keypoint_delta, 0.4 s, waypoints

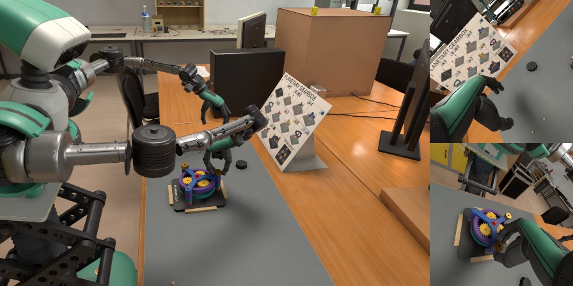R 19 549 801, 1 100 -1, -93 1 36, 24, tips 15 28 125, 24 66 125, 6 66 125, -10 40 66, -21 39 59. L 6 516 1099, 0 100 0, -99 0 11, 67, tips 15 -6 124, 24 -88 125, 6 -87 125, -10 -40 66, -21 -39 60. Base. Camera 1377, 1 49 87, 100 -2 0

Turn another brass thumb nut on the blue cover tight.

R502501501475500501520499499t501511497i500495500m500495499r500500499l500501500 L500500500504500499495500500t500500500i500500500m500500500r500500500l500500500 B500500500
